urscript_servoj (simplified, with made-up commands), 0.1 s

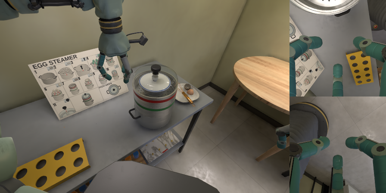R joints 127 71 -113 128 -111 114 -52, 349 -345 217, 0 0 -100, -36 -93 0, 30, tips 0 -23 146, 20 12 146, -20 12 146. L joints 128 39 -109 104 -96 108 -99, 455 199 304, 0 0 -100, -55 -84 0, 57, tips 0 36 147, 31 -18 146, -32 -18 147. Torso joints 380. Base. Head 14 44. Camera 105 19 569, 69 17 -70, 24 -97 0
right: servoj([2.2172, 1.2431, -1.9660, 2.2324, -1.9391, 1.9908, -0.9049])
right: rq_move(201)
right: set_thumb([0.000, -0.023, 0.146])
right: set_index([0.020, 0.012, 0.146])
right: set_middle([-0.020, 0.012, 0.146])
left: servoj([2.2294, 0.6864, -1.9082, 1.8089, -1.6736, 1.8872, -1.7198])
left: rq_move(153)
left: set_thumb([0.000, 0.036, 0.147])
left: set_index([0.031, -0.018, 0.146])
left: set_middle([-0.032, -0.018, 0.147])
set_torso([0.380])
set_base([0.000, 0.000, 0.0000])
set_head([0.2433, 0.7687])

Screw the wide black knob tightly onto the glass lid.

right: servoj([2.2170, 1.2419, -1.9659, 2.2326, -1.9393, 1.9907, -0.9040])
right: rq_move(200)
right: set_thumb([0.000, -0.024, 0.146])
right: set_middle([-0.020, 0.012, 0.147])
left: servoj([2.2371, 0.8563, -1.9416, 1.9837, -1.7201, 1.8706, -1.6518])
left: set_middle([-0.032, -0.018, 0.146])
